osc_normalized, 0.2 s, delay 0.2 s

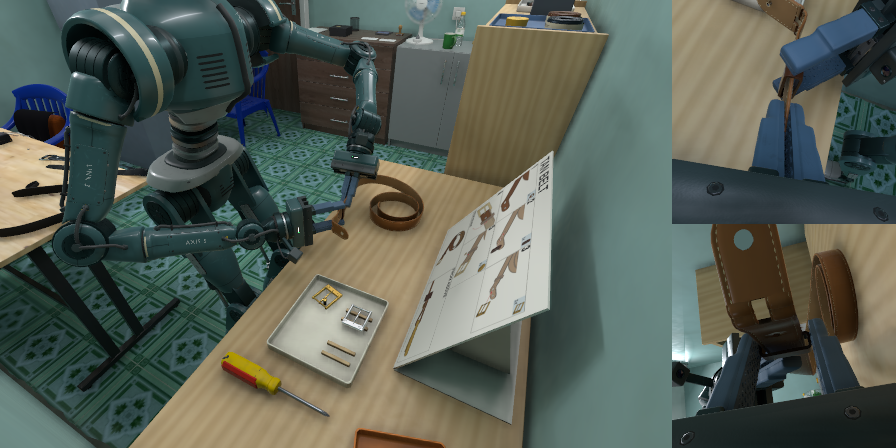R 414 -69 89, 72 69 -1, -1 -1 -100, 39. L 415 -24 95, 3 -76 -65, -100 -5 1, 3. Base. Camera 650 -655 568, -30 72 -63, 92 38 -1

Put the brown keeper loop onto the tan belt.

[0.000, 0.001, -0.003, 0.000, 0.000, 0.000, 0.07, 0.000, 0.000, 0.000, 0.000, 0.000, 0.000, 1.00, 0.000, 0.000, 0.000]
